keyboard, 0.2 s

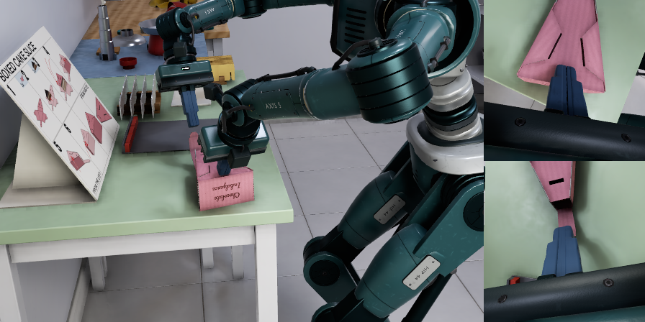R -119 452 1281, 16 87 -46, -94 -1 -35, 0. L -51 479 1096, -22 78 59, 94 0 35, 0. Base. Camera 555, -1 39 92, 100 4 0

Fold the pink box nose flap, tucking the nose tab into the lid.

R> a2 w6 k2 l1 z3 L> z5
